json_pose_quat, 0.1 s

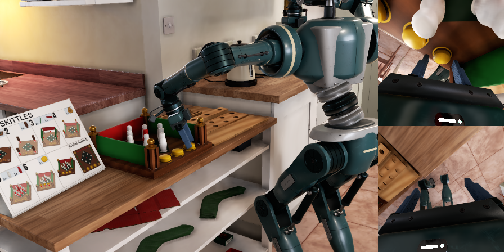R 389 -150 1049, 0 0 -100, 0 -100 0, 110. L 161 512 781, -21 -31 -93, 83 -56 0, 57. Base. Camera -1144 1167 1295, 85 -43 -30, -46 -89 -4
{"right": {"position": [0.389, -0.150, 1.049], "rotation": [0.000, -1.000, 0.000, 0.000], "gripper": 0.110}, "left": {"position": [0.161, 0.512, 0.781], "rotation": [0.091, 0.866, 0.462, -0.171], "gripper": 0.057}, "base": [0.000, 0.000, 0.000]}

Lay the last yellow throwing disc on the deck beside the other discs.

{"right": {"position": [0.389, -0.150, 1.048]}, "left": {"position": [0.161, 0.512, 0.796], "rotation": [0.089, 0.867, 0.462, -0.165]}}
